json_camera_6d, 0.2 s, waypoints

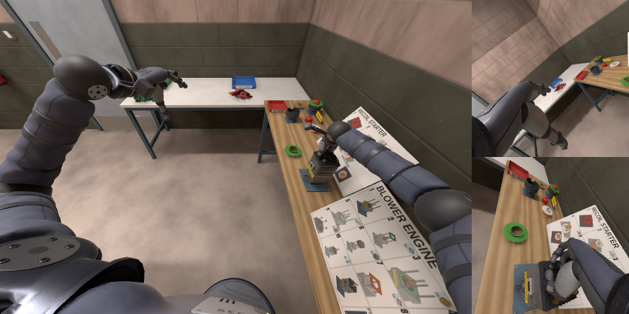R 395 -19 743, 0 70 72, 54 -60 58, 6, tips 17 32 106, 18 63 108, 6 43 73, -10 41 66, -21 39 59. L -189 -175 484, 17 29 94, -32 92 -23, 96, tips 15 13 123, 24 -106 124, 6 -106 126, -10 -40 66, -22 -39 60. Base. Camera 1555, 0 -69 -72
{"right": {"position": [0.395, -0.019, 0.743], "rotation": [-0.840, -0.388, 0.379, 0.543, -0.605, 0.583], "gripper": 0.006, "thumb": [0.017, 0.032, 0.106], "index": [0.018, 0.063, 0.108], "middle": [0.006, 0.043, 0.073], "ring": [-0.010, 0.041, 0.066], "little": [-0.021, 0.039, 0.059]}, "left": {"position": [-0.189, -0.175, 0.484], "rotation": [0.933, 0.258, -0.250, -0.316, 0.921, -0.230], "gripper": 0.096, "thumb": [0.015, 0.013, 0.123], "index": [0.024, -0.106, 0.124], "middle": [0.006, -0.106, 0.126], "ring": [-0.010, -0.040, 0.066], "little": [-0.022, -0.039, 0.060]}, "base": [0.000, 0.000, 0.000]}

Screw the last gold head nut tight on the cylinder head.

{"right": {"position": [0.395, -0.020, 0.743], "rotation": [-0.937, -0.250, 0.242, 0.348, -0.681, 0.644], "gripper": 0.007, "thumb": [0.017, 0.032, 0.106], "index": [0.017, 0.063, 0.108], "middle": [0.006, 0.043, 0.074], "ring": [-0.010, 0.041, 0.065], "little": [-0.021, 0.039, 0.059]}, "left": {"position": [-0.189, -0.175, 0.484], "rotation": [0.933, 0.258, -0.250, -0.316, 0.920, -0.230], "gripper": 0.096, "thumb": [0.015, 0.013, 0.123], "index": [0.024, -0.106, 0.124], "middle": [0.006, -0.106, 0.126], "ring": [-0.010, -0.040, 0.065], "little": [-0.021, -0.039, 0.059]}, "base": [0.000, 0.000, 0.000]}
